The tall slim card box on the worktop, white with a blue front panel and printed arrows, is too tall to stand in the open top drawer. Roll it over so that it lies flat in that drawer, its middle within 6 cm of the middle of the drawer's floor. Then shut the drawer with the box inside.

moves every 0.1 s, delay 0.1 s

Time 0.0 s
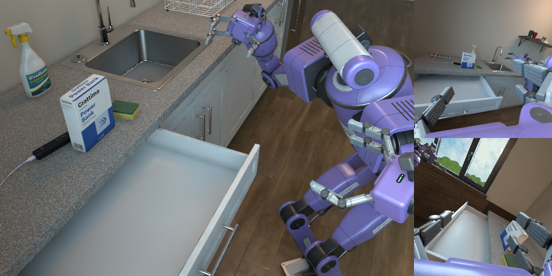C539 R524628529460507409412470536128e582698609 L568625392431508572562456565128e647695360

hold
R500498500 L500498500
R501492500e498493499 L501492500e505490500
R501484500e498486499 L501483501e509480500
R501477500e497480500 L501477501e509474499
R501473501e495476502 L501474500e506472498
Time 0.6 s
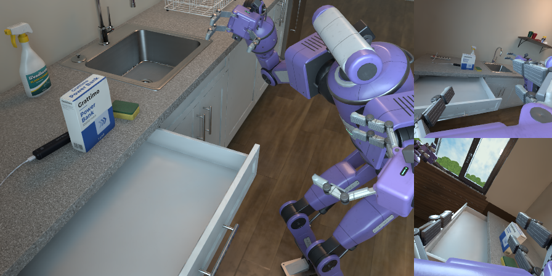C539 R525622529460507409412470536128e580692609 L569618392431508572562456565128e650688359

R500474500500500501500e496477501 L500475500500500501500e505473498
R499479500e499480500 L500479500e504477500
R500480500e499481500 L500479499e504478500
R500480500e499481500 L500480499e503478500
R500479500e499480500 L500480500e503477500
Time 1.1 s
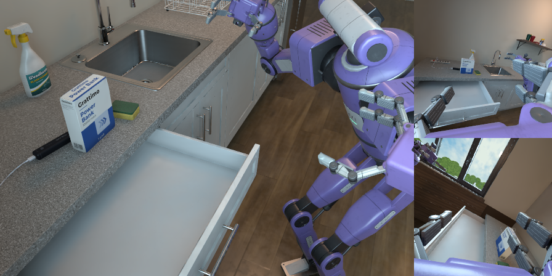C539 R525609529460506409412469536128e579680609 L569606392431508572563457565128e652674358

R500480500e500480500 L499480500e504477500
R500482500e500481499 L499481500e505477500
R499486500500500499500e501485497 L499486500500500499500e505481502
R498493500e502492497 L499494500e505488503
hold
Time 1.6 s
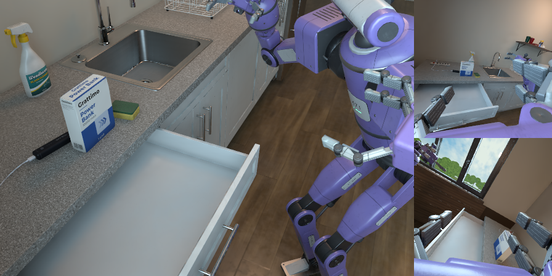C539 R524601529460507409412470536128e579672609 L568598392431508572563456565128e655664359

hold
hold
hold
R498500499
R489504496502501499500
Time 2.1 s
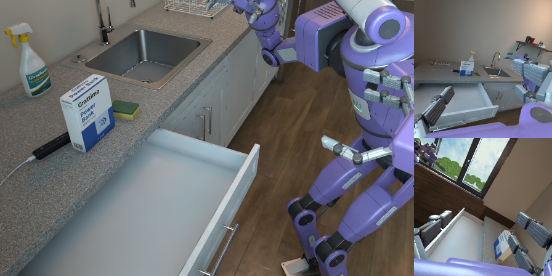C539 R524601529460507409412470536128e579672609 L568598392431508572563456565128e655664359

R477507494504502498500
R464511491507502496500
R455513489509503495500
R451514488510504495500
R449515488511504494500
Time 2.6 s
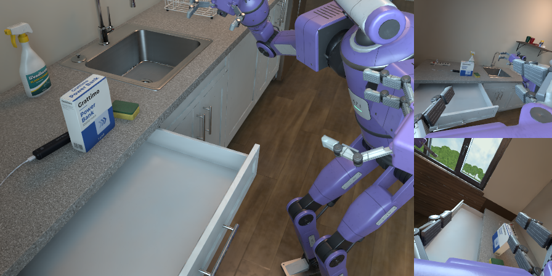C539 R507606525458520411411472536128e573663611 L568598392431508572562456565128e655664359

R448515488511504494500
R448515488512505494500
R448514487512505494500
R450514487512505494500
R455512489511505495500
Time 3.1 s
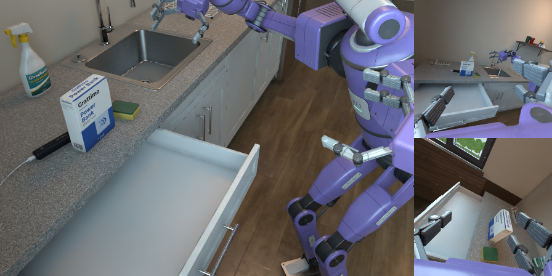C539 R476616517457546422410475535128e557631612 L568598392431508572562456565128e655664359

R461511490509504496500
R467510491508503496500e495423486
R473507494507503497500e507405480
R478504498505503498500e510410471
R480505497504503498500e502436467
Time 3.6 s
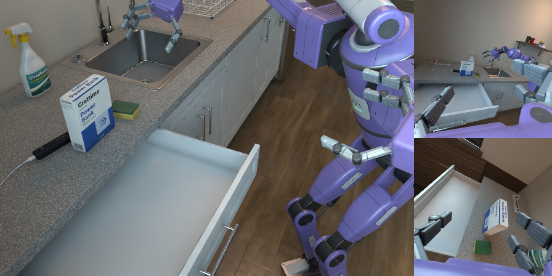C539 R461620513457559431410477536128e555598606 L568598392431508572563456565128e655664359

R479505496504503499500
R479506495505502498500
R473508493506502497500
R464511490508503496500
R457516487510504495500
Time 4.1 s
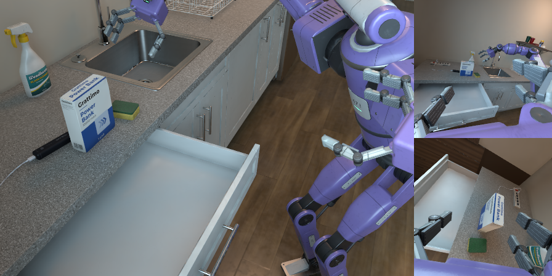C539 R446625510459569441410478537128e547573582 L569598392431508572562456565128e655664359

R454518484510504495500e462502441
R458518485509503496500e464515449
R469516490507502498500e473520466
R479511492504502499500e479524482
R486507496502502499500e486523493
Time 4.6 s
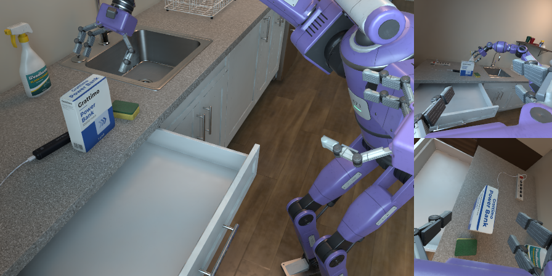C539 R427633503462580453410480538128e530581559 L568598391431508572562456565128e655664359

Re493513499
R497500501
hold
hold
R497508495500500501480e496508501
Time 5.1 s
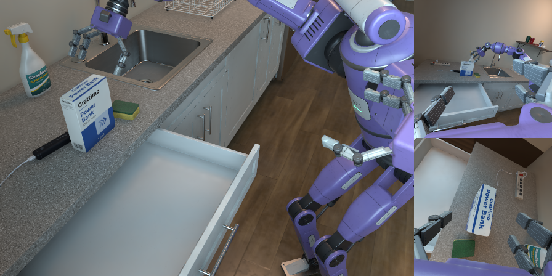C539 R425634503462580454410480539128e528584558 L569598392431508572563456565128e655664359

R493517492501501501472e491518500
R492519492e491522500
R494515491500500500500e492525501
R495512493e492529502
R497508497499501500500e493526504
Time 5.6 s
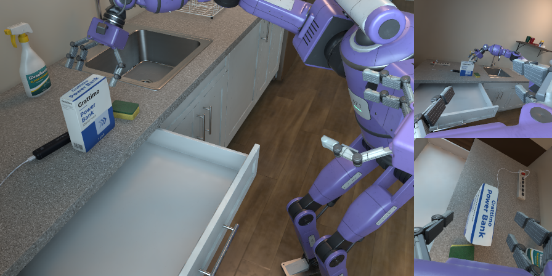C539 R422643498462581455410479539108e523597558 L569598392431508572563456565128e655664359

R497503500e497516504
hold
R500498499
hold
hold
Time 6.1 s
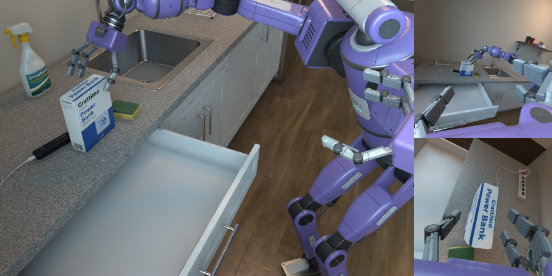C539 R421643498461580454411479540100e522601559 L569598392431508572563456565128e655664359

R511489510499500502500e511488523
R524478520498500505500e522475544
R535476529497500505500
R542484530497500504500
R544491530497499504500
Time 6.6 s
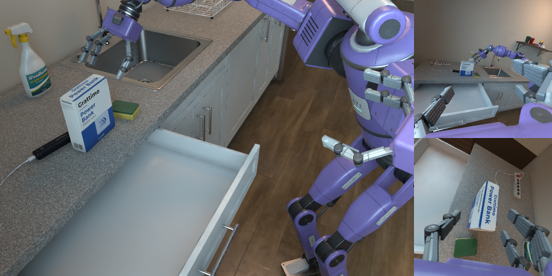C539 R432636507456576452412475541100e531594574 L569598392431508572563456565128e655664359

R545495529497499504500
R546498530498500504500
R547500530498499503500
R547504530498499503500
R545507529498499503500
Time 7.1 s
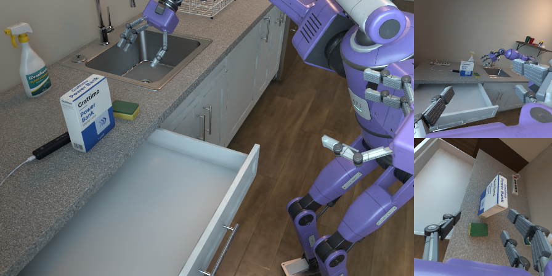C539 R457634523449570449415469542100e553596603 L569598392431508572563456565128e655664359

R541508526498499503500e544514530
R534507522498500503500e540510523
R520505514
hold
R499501500500499499500
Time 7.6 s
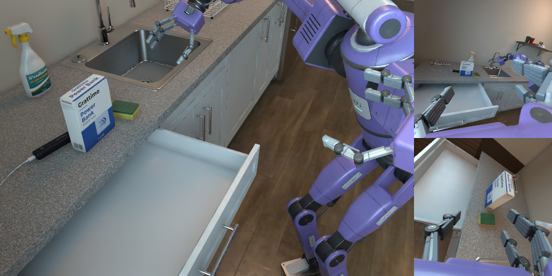C539 R474637534446565447417465543100e574603618 L569598392431508572563456565128e655664359

hold
hold
hold
R500500500e499506501
Re497511501
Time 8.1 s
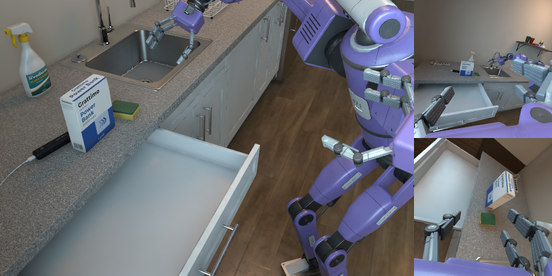C539 R474638534446565447416466543100e574604618 L569598392431508572563456565128e655664359

Re497515502
Re497515502
Re496515501
Re496516501
Re496517501
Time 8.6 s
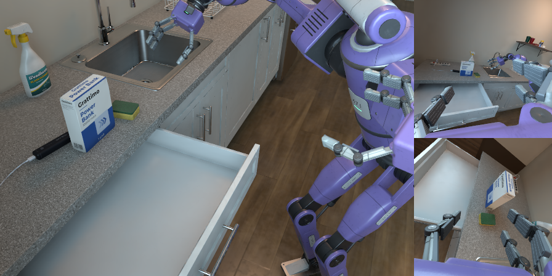C539 R474638534446565447416466543100e572612618 L568598392431508572563456565128e655664359

Re494520500
Re495519500
Re494519499
Re493523499
Re492526497 Le500499500
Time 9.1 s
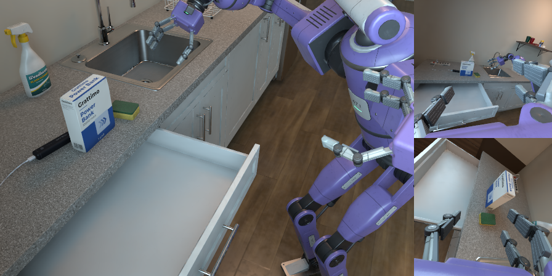C539 R474637534446565447416466543100e569623618 L569598392431508572563456565128e655664359

Re491528496
Re491528495
Re488528492
Re488530491
Re486531488
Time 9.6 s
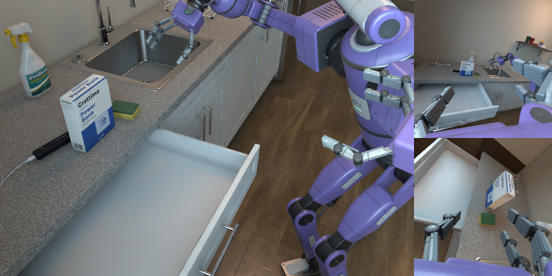C539 R474638534446565447416466543100e563638615 L568598392431508572562456565128e655664359

Re486531486
Re485532483
Re484532481
Re483530479
Re482529476
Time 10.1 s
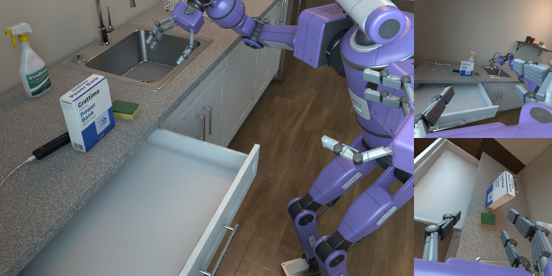C539 R474638534446565446416466543100e555656605 L568598392431508572562456565128e655664359

Re485524478
hold
hold
hold
R491499493502501500517
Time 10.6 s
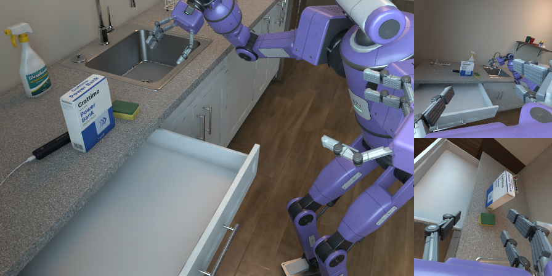C539 R474638534446565446416466543100e551662599 L569598392431508572563456565128e655664359

R480498485504501500500
R471497476506502499500
R465495470508503499500e466467484
R462493467510503499500e461466475
R461493467510503499500e460467468
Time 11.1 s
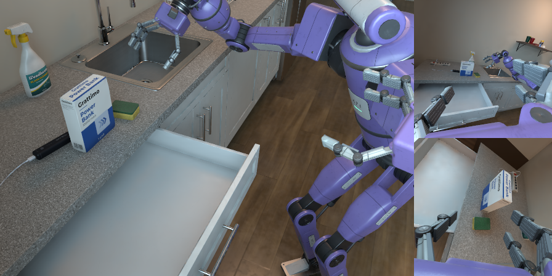C539 R458636521446573458417462541117e535647592 L568598392431508572562456565128e655664359

R460493467510503500500e461472461
R459495467510503500500e463478454
R459497466510503500500e467482451
R461501468510503500500e472485451
R466506474508503500500
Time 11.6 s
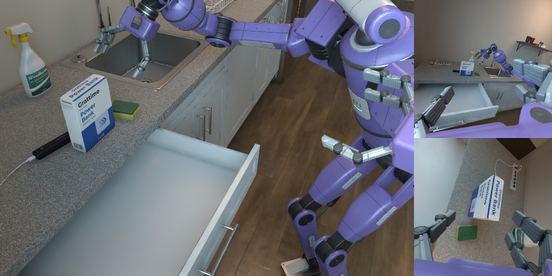C539 R438634505446580474418457538117e519636573 L568598392431508572562456565128e655664359

R474507480505502501500
R485505490
hold
R500500500
hold
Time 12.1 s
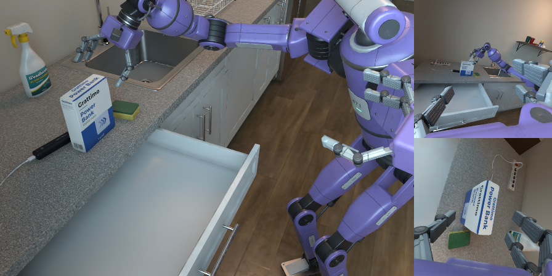C539 R429636498446582480419455537117e513633559 L569598392431508572562456565128e655664359

R499502499
R494509497
R489518495
R484525493
R481528493
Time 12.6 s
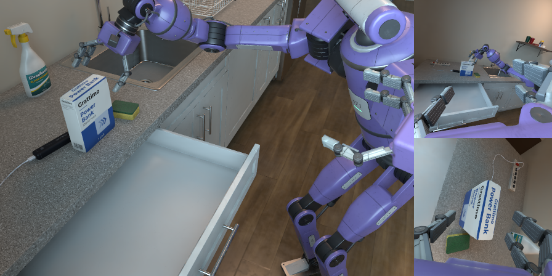C539 R425643496446581480419455537117e512635557 L569598392431508572563456565128e655664359

R481528493
R483525493
R486520495
R492515495500500501463
R507504493
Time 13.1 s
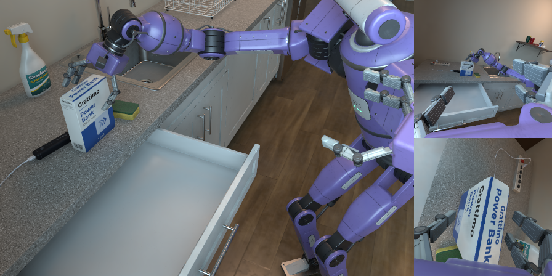C539 R417655493446582480419455537117e512638552 L568598392431508572562456565128e655664359

R521494489500500500460
R525490489500500500460
R524495489500500500460e502506503
R525502488500500499466e503509503
R525503488e503508504
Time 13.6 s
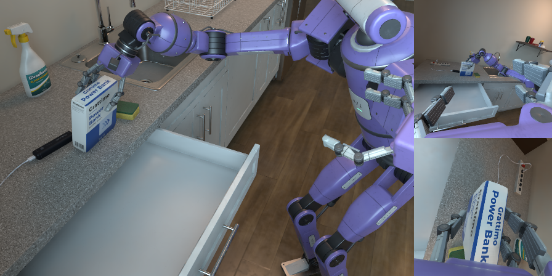C539 R429653487445581480419454537064e513642555 L569598392431508572563456565128e655664359

R517500493
hold
hold
R499500500500499500486
hold
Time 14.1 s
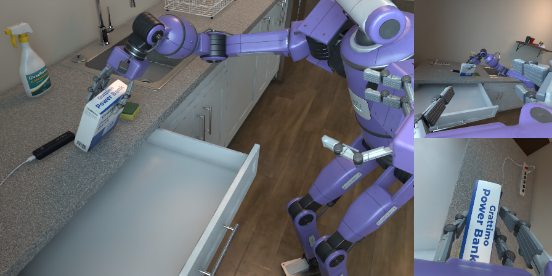C539 R433653485445581480419454537057e513643556 L568598392431508572563456565128e655664359

hold
hold
R500499500
R501495500500500500494
R502490499
R506484497
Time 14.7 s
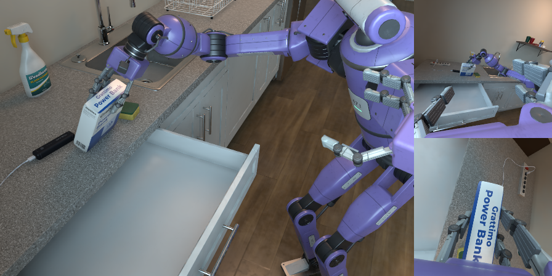C539 R433652485446581480419455536054e513642555 L568598392431508572563456565128e655664359

R509482496
R506487498
R502494499
hold
hold
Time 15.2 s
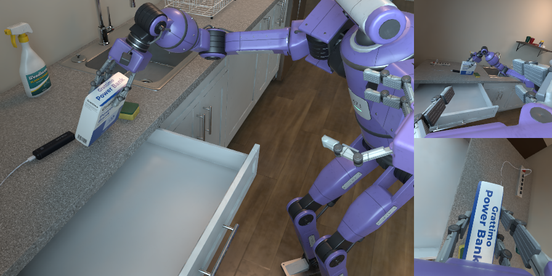C539 R436646484445581480419455536054e512639555 L568598392431508572563456565128e655664359

R511498492500499501500
R522497482500497501500
R529498472500492503500
R532499465500488504500
R533502461499485504500e500512490
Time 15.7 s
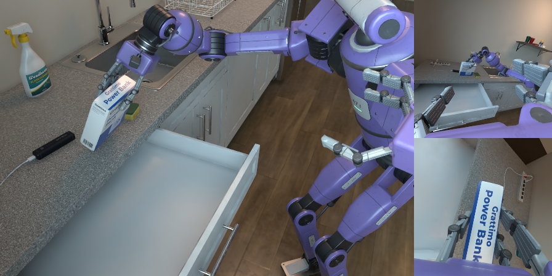C539 R445646475445580475417452530054e513642553 L568598392431508572563456565128e655664359

R533503459499484504500
R531506460499483504500
R529509461499482505500
R526512465499482505500
R523515468499482505500 L500500500
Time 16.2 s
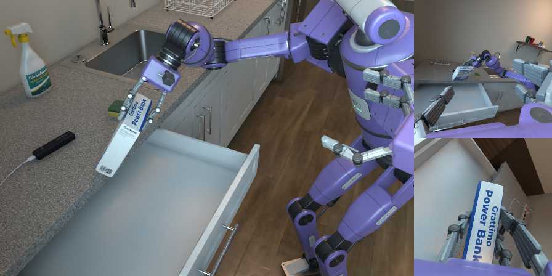C539 R462650453449575457416445504054e513649548 L568598392431508572563456565128e655664359

R518517472499482505500
R513521475499482505500
R509524478499482505500
R505527482499482505500e507518501
R499530486499482505500e508518502
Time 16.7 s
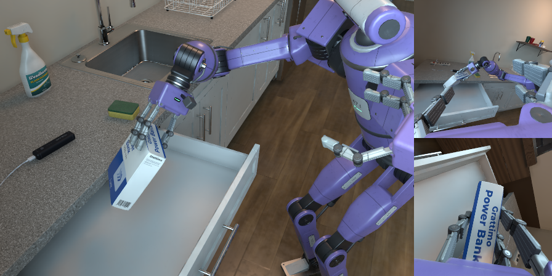C539 R470661438460570440425438477054e516657548 L568598391431508572563456565128e655664359

R495534489499482505500
R489538493499483506500
R484541497499484506500
R481540501500486505500
R481537503500488504500
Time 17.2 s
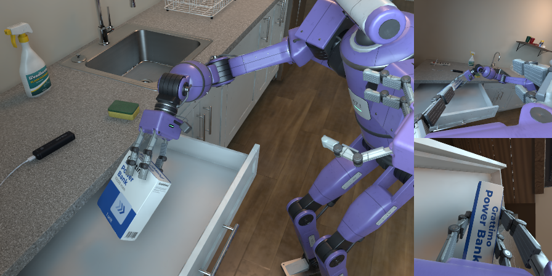C539 R465681434476565428442431456054e520665549 L568598391431508572562456565128e655664359

R483531503500492503500
R486525504500496502500
R491518503
R495514502500500500521
R497507501
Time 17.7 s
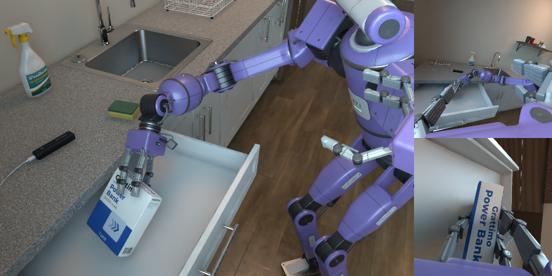C539 R458696435483565426450429450054e521668546 L568598392431508572562456565128e655664359

R498503501500501500540
R499504498500501500539
R501505497500500500540
R503510499500500500528
R505515501500500500521
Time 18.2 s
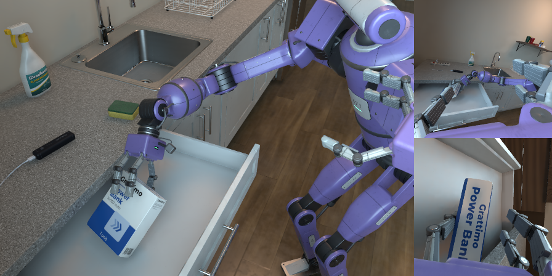C539 R457699434482564425450429451113e522669546 L568598391431508572563456565128e655664359

R506521501
R506523502
R507524504
R507523506
R506521506e509512504
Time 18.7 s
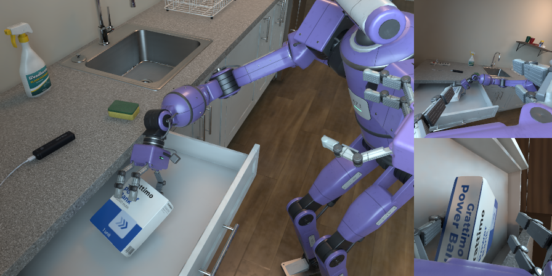C539 R461710436482564425450429451128e525675548 L568598391431508572563456565128e655664359

R505517506
R506510507
R509503508
R510499509
R510499510
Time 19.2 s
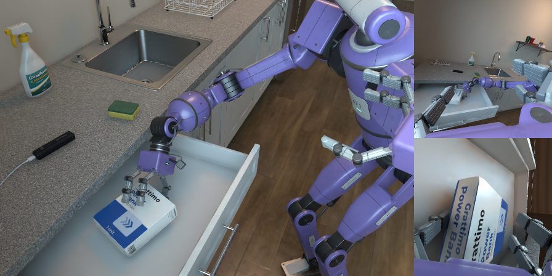C539 R464717439482564425450429451128e528678551 L568598391431508572563456565128e655664359

R511499511
R511498512
R508499508
hold
hold
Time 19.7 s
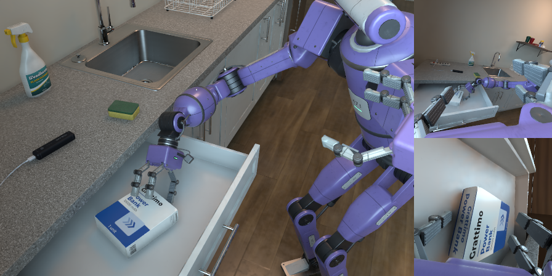C539 R470716444482564425450429451128e531678558 L569598392431508572563456565128e655664359

hold
R505488500
R512475498
R521466493501500501500
R528464488502500501474
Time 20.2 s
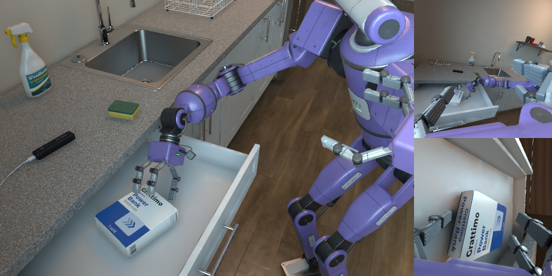C539 R473709444482564426449429451128e530676560 L568598392431508572563456565128e655664359

R533465484505500502500
R537469480507500504460e490493485
R539474478509500505460e488494477
R541478477510500505460e486493469
R542482475512500506460e485492461
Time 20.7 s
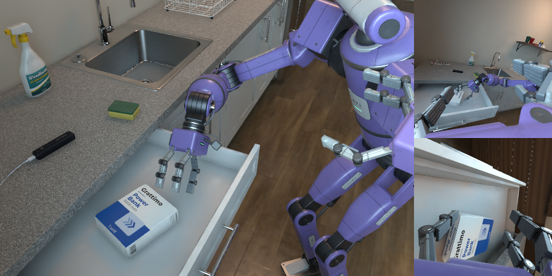C539 R492692434477572434454432443088e524672552 L568598392431508572563456565128e655664359

R543488474513500507460
R543495473513500507461
R544501473514500507460
R543509474515500508473
R541516474516500508500e501488438
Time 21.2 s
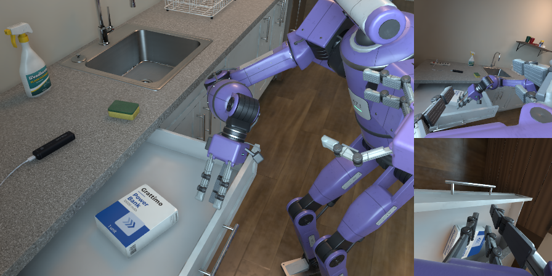C539 R516689420466582453462443427006e520667522 L568598392431508572563456565128e655664359

R538524475516500508500e500476440
R534530477516500508500e501467441
R529537481515500508500e505468444
R524542484515500508500e512472446
R517546488514500507500e517476450
